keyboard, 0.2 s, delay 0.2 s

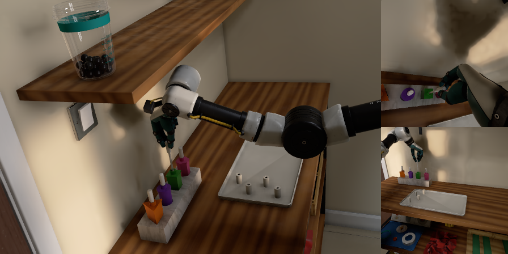R -141 551 985, 3 100 -1, -67 3 74, 6, tips 15 35 125, 24 57 126, 6 56 126, -10 41 64, -21 39 58. Base. Camera 758, -6 46 89, 99 14 0

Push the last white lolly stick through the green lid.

> a1 f24 x6
